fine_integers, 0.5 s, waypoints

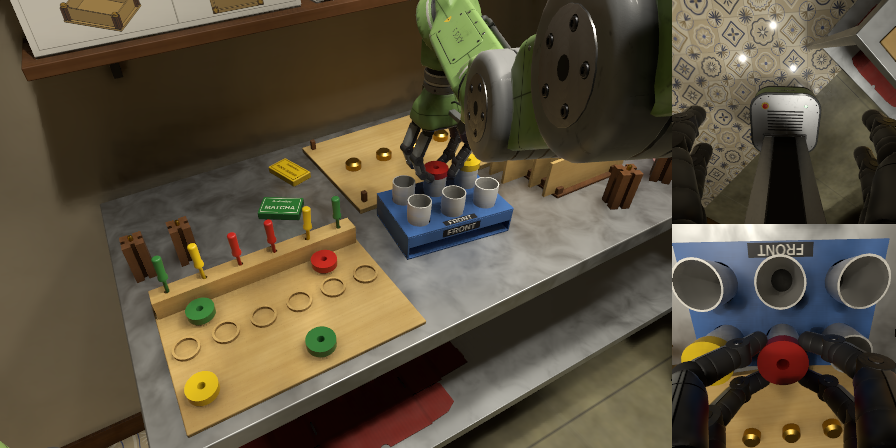R 314 -696 98, 0 0 -100, 74 67 0, 25, tips 20 -21 145, 18 20 145, -18 19 145, -18 -20 145. L 388 15 218, 0 0 -100, 0 -100 0, 126, tips 18 74 147, 18 -74 147, -18 -74 147, -18 74 147. Base. Camera 178 0 554, 34 -70 -63, -92 -39 -6
31387,-69609,9798,12705,28707,-8,2465,1956,-2076,14494,1842,1989,14508,-1842,1921,14520,-1842,-1991,14513,38832,1453,21823,-31396,3,40,12610,1842,7400,14657,1842,-7408,14653,-1842,-7408,14653,-1842,7407,14654,0,0,0

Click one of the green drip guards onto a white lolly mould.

31438,-69192,12222,12705,28701,-10,3987,1815,-2815,14637,1842,2870,14614,-1842,2856,14626,-1842,-2753,14676,38850,1434,21825,-31410,4,29,12610,1842,7400,14657,1842,-7408,14653,-1842,-7408,14653,-1842,7408,14654,7,12,5
